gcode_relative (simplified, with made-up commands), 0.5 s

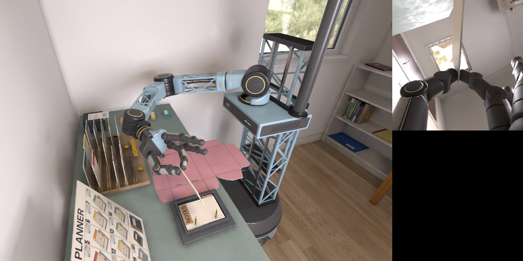R 591 388 254, -37 92 -13, -86 -29 41, 0, tips 0 -11 175, 30 99 175, 0 8 178, -30 99 175. Base. Camera 728 865 717, -31 -78 -55, -94 35 3

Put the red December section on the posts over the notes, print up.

G91 G1 X-2.5 Y-5.4 Z-34.3 A-4.8 B17.7 C-7.8 S0.0
